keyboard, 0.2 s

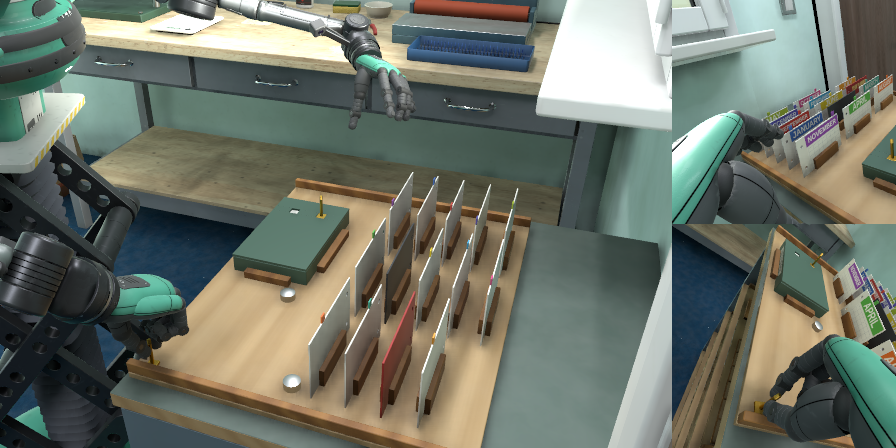R -227 536 600, 4 100 7, 57 -8 82, 0, tips 21 39 124, 21 57 126, 6 43 74, -10 40 67, -21 39 61. L 64 443 1108, -11 78 -62, -59 45 67, 96, tips 15 12 123, 21 -106 124, 4 -106 125, -13 -107 122, -28 -104 102. Base. Camera 580, 0 52 86, 100 0 0

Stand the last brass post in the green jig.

R> r7 thumb 1 2 0 index 0 -1 0
